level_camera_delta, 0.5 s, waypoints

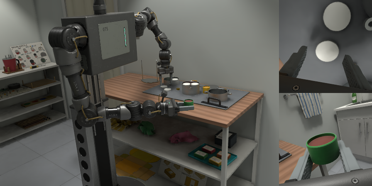R 224 506 1264, 100 0 2, 2 0 -100, 45. L 159 572 1922, 0 100 0, 96 0 28, 68. Base. Camera 1438, -2 32 95, 100 7 0

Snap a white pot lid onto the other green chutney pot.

R500500500500500500495 L507504493500514500500 B500500500
